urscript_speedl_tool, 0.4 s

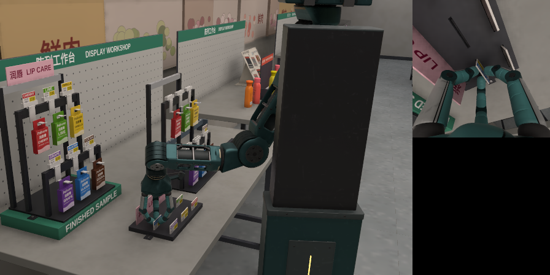R -134 659 1180, 0 100 0, 15 0 -99, 12, tips 0 -14 152, 13 7 152, -12 7 152. Base. Camera 700, 1 32 95, 100 -3 0

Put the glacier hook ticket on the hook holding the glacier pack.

speedl(in_tool([0.000, 0.000, 0.000, 0.00, 0.00, 0.00]), a=5)
rq_move(255)
set_thumb([0.000, 0.014, 0.000])
set_index([-0.003, -0.003, 0.001])
set_middle([0.013, -0.007, 0.001])
set_base([0.000, 0.000, 0.000])
